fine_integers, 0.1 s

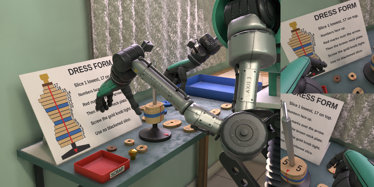R 406 -1 146, 0 38 -93, 100 4 2, 40, tips 15 9 124, 15 84 125, 6 44 72, -10 41 63, -22 40 57. L 372 312 173, 1 -39 -92, -100 -1 0, 96, tips 15 12 123, 21 -106 124, 4 -106 125, -13 -107 122, -28 -104 102. Camera -295 1054 496, 60 -75 -27, -78 -62 -2
40600,-61,14575,-19685,-20558,-4066,3954,1499,934,12445,1523,8367,12532,627,4408,7195,-998,4119,6281,-2164,4021,5681,37216,31203,17283,20135,-19973,4070,9600,1507,1200,12309,2109,-10568,12423,398,-10622,12529,-1253,-10690,12155,-2812,-10444,10218

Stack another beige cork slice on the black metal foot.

39652,-5741,13832,-19667,-21021,-4125,3927,1492,942,12447,1526,8387,12533,627,4367,7339,-998,4119,6481,-2153,3985,5824,37215,31201,17300,20141,-19976,4061,9600,1502,1198,12309,2112,-10567,12423,397,-10620,12530,-1257,-10690,12154,-2813,-10442,10219
